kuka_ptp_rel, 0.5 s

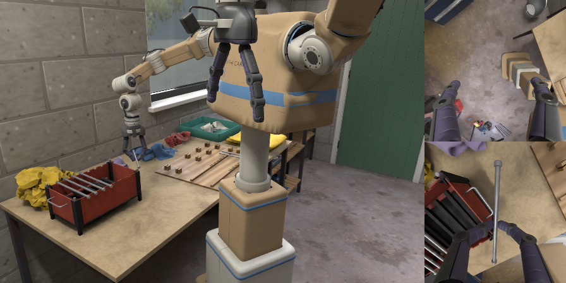R joints 55 60 -80 97 -71 -19 -49, 314 -401 173, -1 1 -100, -99 14 1, 4, tips 0 -10 146, 0 11 146. L joints 157 42 -135 110 -83 44 -129, 321 360 559, 0 0 -100, 0 -100 0, 126, tips 0 75 146, 0 -74 147. Torso joints 726. Base. Camera 587 791 672, -44 -83 -34, -88 47 1

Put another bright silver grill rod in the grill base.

R: PTP_REL {A1 11.22, A2 -21.61, A3 -6.55, A4 -37.75, A5 0.40, A6 9.54, A7 -41.92}
R: GRIP(0.0)
L: PTP_REL {A1 0.16, A2 0.12, A3 0.05, A4 0.23, A5 -0.05, A6 0.01, A7 0.12}
